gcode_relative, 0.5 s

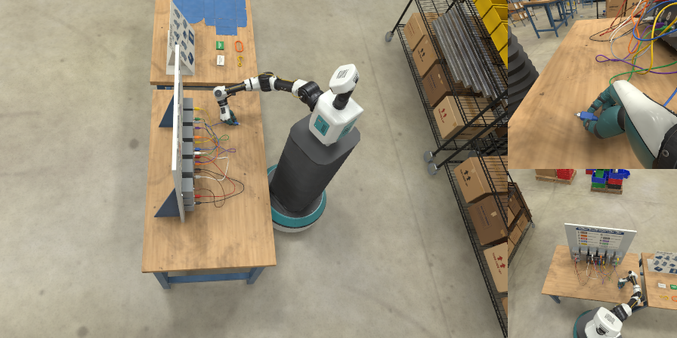R 255 -480 15, -42 48 -77, 76 65 0, 3, tips 15 33 124, 16 58 125, 6 44 68, -9 41 60, -21 40 54. Base. Camera 1177 489 1968, -37 -29 -88, -77 62 12

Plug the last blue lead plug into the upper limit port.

G91 G1 X10.9 Y-2.4 Z68.3 A-0.4 B4.8 C-3.1 S0.0
M100 (middle) 0.1 0.2 -3.0
M100 (ring) -0.7 1.3 -2.3
M100 (little) -0.4 1.5 -2.1
